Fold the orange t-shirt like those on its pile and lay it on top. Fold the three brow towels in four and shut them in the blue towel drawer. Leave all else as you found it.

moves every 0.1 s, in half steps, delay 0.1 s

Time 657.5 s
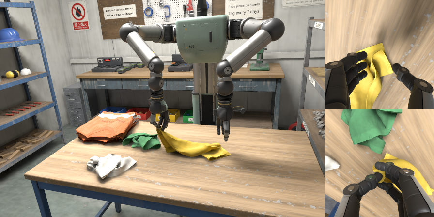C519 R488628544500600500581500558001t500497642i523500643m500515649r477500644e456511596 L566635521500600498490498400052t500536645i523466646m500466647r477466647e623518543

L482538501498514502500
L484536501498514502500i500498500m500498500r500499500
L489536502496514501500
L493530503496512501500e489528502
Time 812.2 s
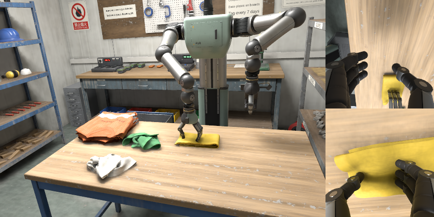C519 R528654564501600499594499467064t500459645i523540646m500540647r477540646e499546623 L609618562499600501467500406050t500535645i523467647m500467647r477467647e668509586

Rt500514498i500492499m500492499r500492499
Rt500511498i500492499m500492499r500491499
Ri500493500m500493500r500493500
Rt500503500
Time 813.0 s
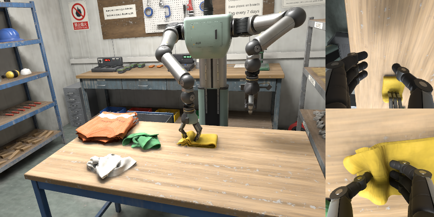C519 R528654564501600499594498467036t500475643i523528646m500528646r477527646e499546623 L609618562499600501467500406050t500535645i523467647m500467647r477467647e668509586

Rt500509498i500493499m500493499r500494499
Rt500509498i500493499m500493499r500494499
Rt500508498i500493499m500493499r500494499
Rt500507499m500493499r500494500
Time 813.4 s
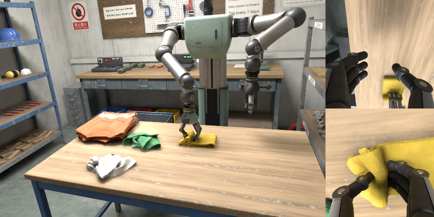C519 R528654564501600499594498467027t500480642i523524646m500525646r477523645e499546623 L609618562499600501467500406050t500535645i523467647m500467647r477467647e668509586

hold
Rt500506498i500495499m500493498r500494499
Rt500507498i500494499m500492498
hold
Rm500493499r500495499
hold
Ri500495499m500493499
hold
hold
Rt500507498i500495499m500493498r500495499
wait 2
Rt500506499i500494499
R497502508
R499494506
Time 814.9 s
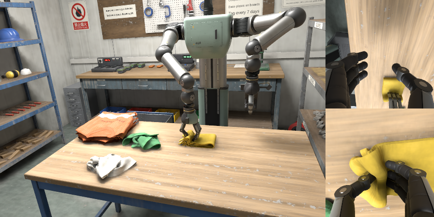C519 R528654564501600499594498467021t500484642i523520646m500522646r477519646e499546623 L609618562499600501467500406050t500535645i523467647m500467647r477467647e668509586

R501486506t500507498m500492498r500495499
R505476507
R507466505i500494499r500495499
R508460503t500508498
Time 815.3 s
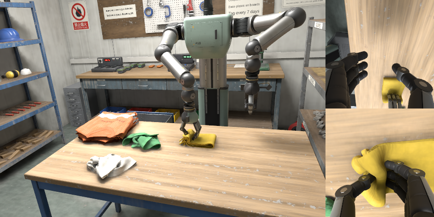C519 R529652564501600500594499467019t500484643i523518646m500521646r477517646e498544623 L609618562499600501467500406050t500535645i523467647m500467647r477467647e668509586

R505458505502500502500m500493499e503472492
R505456505m500492498r500496499
R505454507t500508497i500494498r500495499
R498452510t500509497
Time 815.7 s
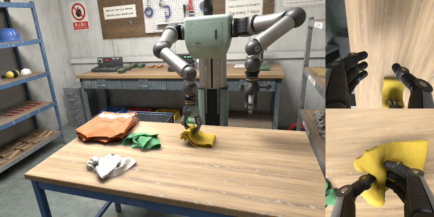C519 R530643564500600500594500467018t500484643i523518646m500520647r477517646e496538621 L609618562499600501467500406050t500535645i523467647m500467647r477467647e668508586

R496448513m500492498
R493442517e478462500
R494436523e473446503
R491432527i500494498m500491498e473434503
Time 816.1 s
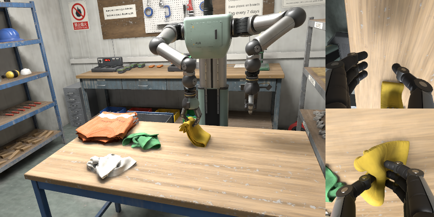C519 R530632566500600500594500467018t500484643i523517646m500520647r477516646e490532622 L609618562499600501467500406050t500535645i523467647m500467647r477467647e668508586

R488436532r500495499e472434509
R486440534e472438511
R483450536t500509497i500494498e469450515
R483462538r500495498
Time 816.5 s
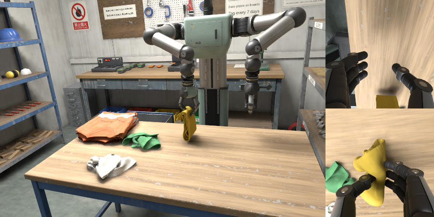C519 R528619572500600500594500467017t500484643i523517646m500519647r477516646e483517624 L609618562499600501467500406050t500535645i523467647m500467647r477467647e668509586

R483472538
R482484542i500494498r500495498
R480490545
R475494550
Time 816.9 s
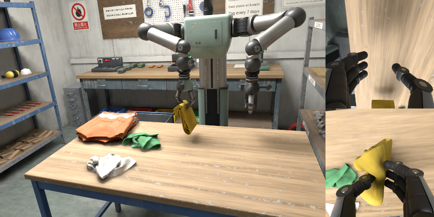C519 R524612580500600500594500467018t500484644i523517646m500519647r477515646e475512628 L609618562499600501467500406050t500535645i523467647m500467647r477467647e668508586

R472494556e462480528
R469494561t500510496i500494498e462470532
R466496565e459480535
R463496569e454492540
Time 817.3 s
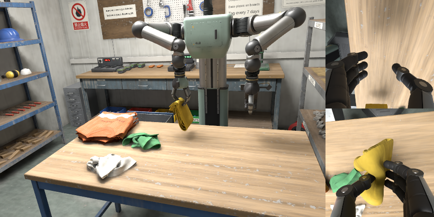C519 R518611592500600500594500467017t500484644i523517646m500519647r477515646e467508635 L609618562499600501467500406050t500535645i523467647m500467647r477467647e668509586

R462496572e451496546
R460496574
R458496576
R455496577
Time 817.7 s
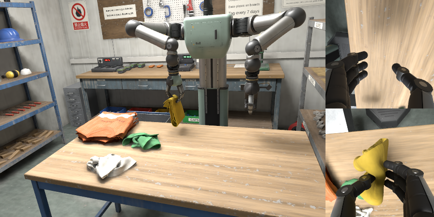C519 R510611607500600500594500467017t500484643i523517646m500519647r477515646e456507645 L609618562499600501467500406050t500535645i523467647m500467647r477467647e668509586

R458498576
R456498575
R456498575e461498568
R456498573
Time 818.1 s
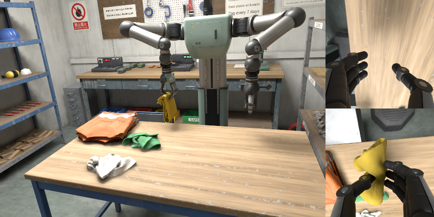C519 R501610623500600500594500467017t500484643i523517646m500519647r477515646e445508659 L609618562499600501467500406050t500535645i523467647m500467647r477467647e668509586

R459498568
R460498566
R460498564
R460504562
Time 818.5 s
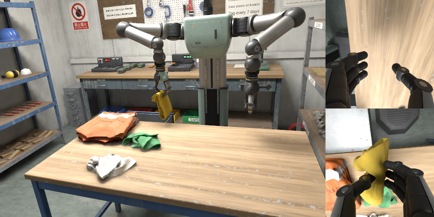C519 R491610638501600500594500467017t500484643i523517646m500519647r477515646e437509677 L609618562500600501467500406050t500535645i523467647m500467647r477467647e668508586

R459510560
R456518561
R454524565
R454530565500500502500
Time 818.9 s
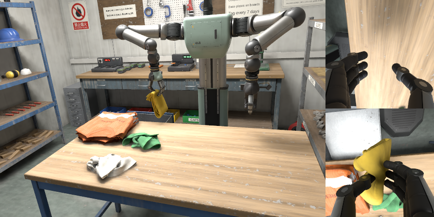C519 R482613651501600500594500467017t500484643i523517646m500519647r477515646e433514697 L609618562500600501467500406050t500535645i523467647m500467647r477467647e668508586

R454534563
R455536559
R457536555
R463532548
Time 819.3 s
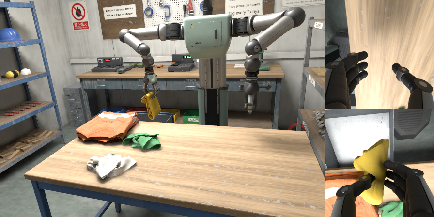C519 R472620664500600500594500467017t500484643i523517646m500519647r477515646e434521720 L609618562500600501467500406050t500535645i523467647m500467647r477467647e668508586

R468528543
R474522534
R481516525e508498526
R492506513
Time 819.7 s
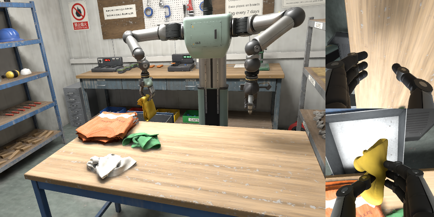C519 R464627673500600500594500467017t500484643i523517646m500519647r477515646e438524734 L609618562500600501467500406050t500535645i523467647m500467647r477467647e668508586

hold
hold
hold
hold
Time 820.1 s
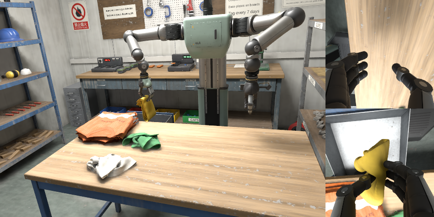C519 R463628675500600500594500467017t500484643i523517646m500519647r477515646e439524736 L609618562500600501467500406050t500535645i523467647m500467647r477467647e668509586

hold
hold
R504498501
hold
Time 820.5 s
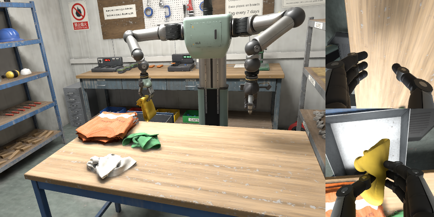C519 R463628675500600500594500467017t500484643i523517646m500519647r477515646e439524736 L609618562500600501467500406050t500535645i523467647m500467647r477467647e668509586

hold
hold
hold
hold
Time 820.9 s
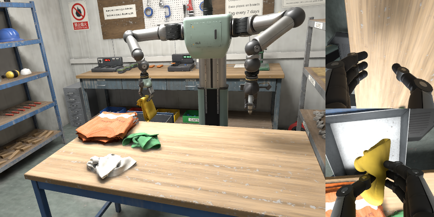C519 R463628674500600500594500467017t500484643i523517646m500519647r477515646e438524736 L609618562500600501467500406050t500535645i523467647m500467647r477467647e668509586

hold
R502502500
R502516500
R500530498
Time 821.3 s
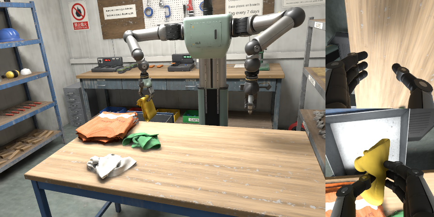C519 R463628674500600500594500467017t500484643i523517646m500519647r477515646e438524735 L609618562500600501467500406050t500535645i523467647m500467647r477467647e668509586

R501544496
R503556494
R501562494
R501566494
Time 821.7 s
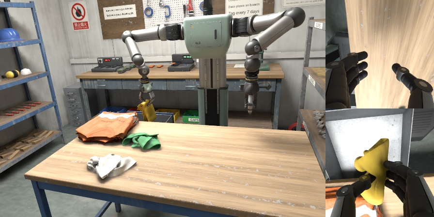C519 R463638673500600500594500467017t500484643i523517646m500519647r477515646e436524729 L609618562500600501467500406050t500535645i523467647m500467647r477467647e668509586

R503568494
R503568494e492526454
R503562494e497532461
R502556498
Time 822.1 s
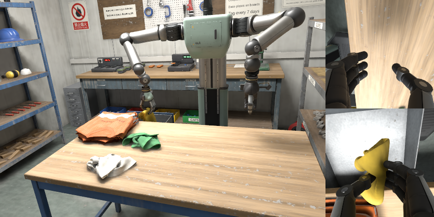C519 R463653672500600500594501467017t500484643i523517646m500519647r477515646e434528717 L609618562500600501467500406050t500535645i523467647m500467647r477467647e668509586

R494548497
R488544500
R480542500
R471540503
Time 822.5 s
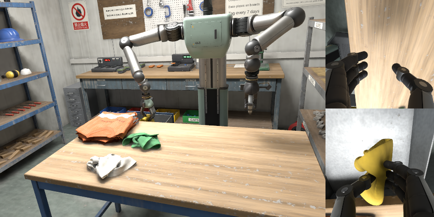C519 R462664671500600500594500467017t500484643i523517646m500519647r477515646e434534711 L609618562500600501467500406050t500535645i523467647m500467647r477467647e668508586

R463538503
R460536505
R460534505
R460532505
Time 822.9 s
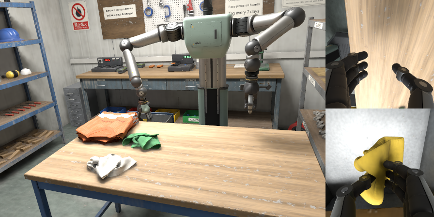C519 R454673671500600500594500467017t500484643i523517646m500519647r477515646e434537708 L609618562500600501467500406050t500535645i523467647m500467647r477467647e668508586

R460530505
R458528509
R455526512498500498500
R453526514
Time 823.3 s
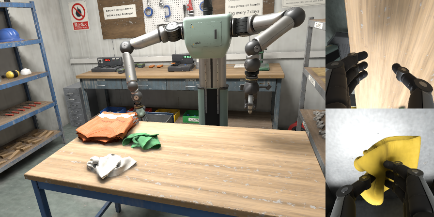C519 R445680673500600500594500467017t500484643i523516646m500519647r477515646e435540705 L609618562500600501467500406050t500535645i523467647m500467647r477467647e668508586

R457524515
R461522511
R468520510
R476518508
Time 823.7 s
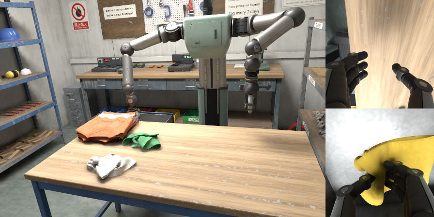C519 R435686675501600500594499467017t500484643i523517646m500519647r477515646e436543704 L609618562500600501467500406050t500535645i523467647m500467647r477467647e668508586

R484518507
R493516505
R495514503
R498512502
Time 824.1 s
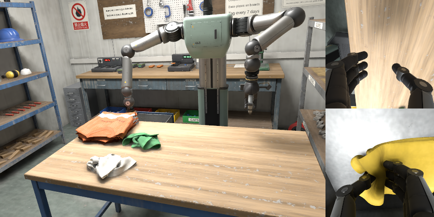C519 R431690676501600500594499467017t500484643i523516646m500519647r477515646e437546702 L609618562500600501467500406050t500535645i523467647m500467647r477467647e668508586

R500510502
hold
hold
R500504502
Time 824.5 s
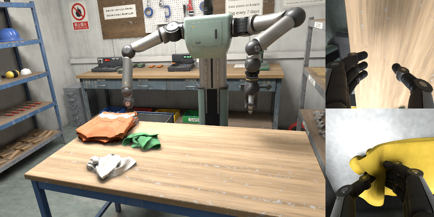C519 R431691677501600499594499467017t500484643i523516646m500519647r477515646e437547702 L609618562499600501467500406050t500535645i523467647m500467647r477467647e668508586

R500500502t500507498i500497499m500494498r500497499
Rt500499500i500502500m500499499r500502500
Rt500494501i500505501m500502500r500506501
Rt500493501i500505501m500502500r500506501
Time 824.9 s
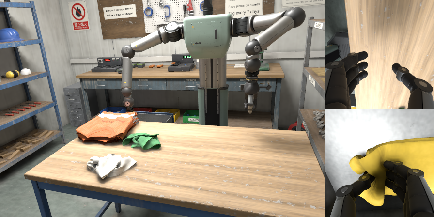C519 R431691677501600500594499467020t500482644i523517646m500520647r477516646e437547702 L609618562500600501467500406050t500535645i523467647m500467647r477467647e668509586

R502502502t500494501i500505501m500502500r500506501
Ri500505501
Rt500497500i500506501m500502500r500506501
Rt500496500i500507501m500503500r500507501
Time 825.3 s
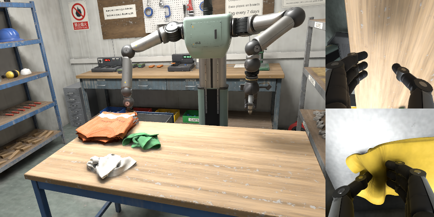C519 R430691677501600500594499467029t500475645i523521646m500522647r477521646e437547702 L609618562500600501467500406050t500535645i523467647m500467647r477467647e668508586

Ri500507501m500503500
Rt500495500i500509501m500506500r500509500
Rt500496500i500508501
Ri500507501m500504500r500507500
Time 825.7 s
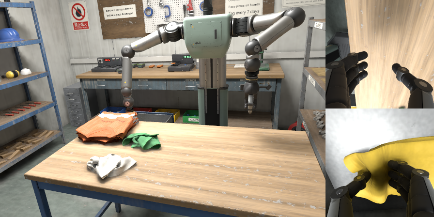C519 R430691677501600499594499467038t500471645i523526646m500526646r477526646e437547702 L609618562500600501467500406050t500535645i523467647m500467647r477467647e668508586

Rt500496500i500508501m500505500r500507501
Rt500496500
Rt500495499i500508500m500505500r500507500
Rt500495499i500508500m500504500r500506500
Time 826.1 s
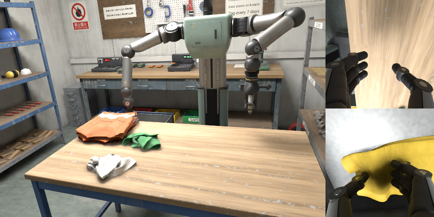C519 R430691677501600499594499467046t500467645i523531647m500531646r477532647e437547702 L609618562500600501467500406050t500535645i523467647m500467647r477467647e668508586

Rt500494500i500508500m500505500r500507500
Rt500494500i500508500m500505500r500506500
R502502502500500500500t500493500i500508500m500506500r500507500
Rt500494500i500507500m500505500r500506500
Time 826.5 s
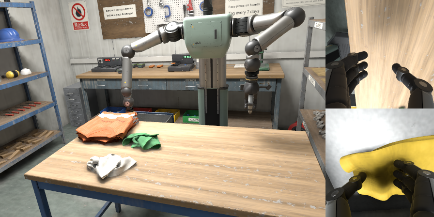C519 R430691677501600499594499467057t500462645i523538646m500536646r477537646e437547702 L609618562500600501467500406050t500535645i523467647m500467647r477467647e668508586

Rt500493500i500508500m500506500r500507500
Rt500494500m500505500r500506500
Rt500493500i500507500m500507500r500508500
Rm500505501
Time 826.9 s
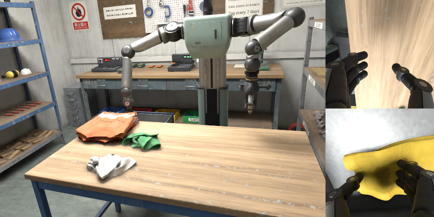C519 R430691677502600499594498467069t500456645i523544646m500542646r477542646e437547702 L609618562500600501467500406050t500535645i523467647m500467647r477467647e668508586

Rt500497500i500506500m500506500r500507500
R502500500t500500501m500505501
R502498500t500501500i500504500r500505500
R503484505i500502501r500503501
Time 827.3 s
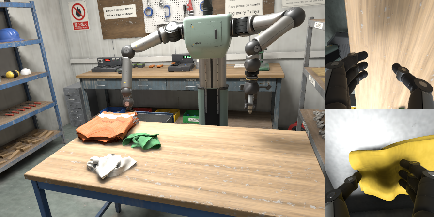C519 R430691677502600499594498467078t500452645i523549646m500548646r477548646e437547702 L609618562500600501467500406050t500535645i523467647m500467647r477467647e668508586

R506468509t500499500
R506460511t500499500i500499501r500499501
R506458511t500500501i500499500
R510450510t500501500i500496500m500496500r500496500
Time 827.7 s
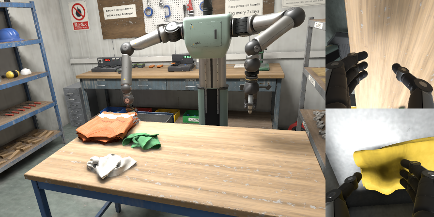C519 R431684679501600499594499467079t500453645i523550647m500550647r477550647e435542706 L609618562500600501467500406050t500535645i523467647m500467647r477467647e668508586

R515444509t500503500i500496500r500496500
R517438509t500502500i500495500r500496500
R518438511i500495500m500496500r500496500
R518438511i500495500m500496500r500496500
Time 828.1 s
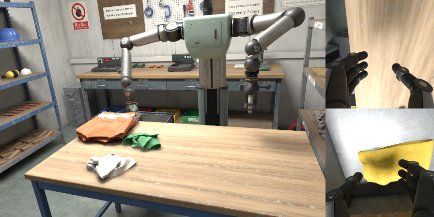C519 R434672681501600499594499467074t500454645i523546647m500546647r477546647e434534715 L609618562500600501467500406050t500535645i523467647m500467647r477467647e668508586

R519440509t500501500i500495500m500496500r500496500
R519440509t500502500i500496500m500495500r500495500
R517440509t500504500i500496500m500495500r500495500
R517440509t500504500r500496500
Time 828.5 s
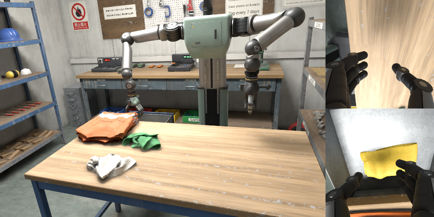C519 R437659683501600499594499467069t500455645i523541647m500541647r477542647e435526726 L609618562500600501467500406050t500535645i523467647m500467647r477467647e668508586

R517444509t500505500
R511466508i500498500m500498500r500498500
R506488503t500501500i500499500m500499500
Rt500502500i500499500m500498500
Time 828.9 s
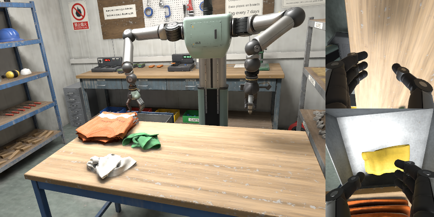C519 R440650684501600499594499467061t500460645i523538647m500538647r477539647e438521734 L609618562500600501467500406050t500535645i523467647m500467647r477467647e668508586

Rt500501500m500500499
hold
hold
R510480492500486500500e503506509 L495500505500494500500
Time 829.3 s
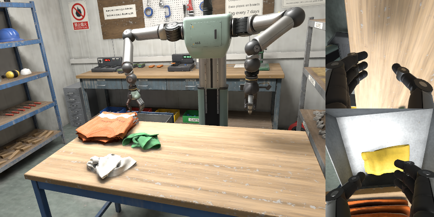C519 R440650684501600500594498467060t500460645i523538647m500538646r477538647e438521734 L609618562500600501467500406050t500535645i523467647m500467647r477467647e668508586

R518460481500470502500 L488500508500488500500
R525444472500464502500 L482500511500488500500
R531436465502466502500m500500501 L479498513498488500500
R533434461502466502500 L477502516500486500500
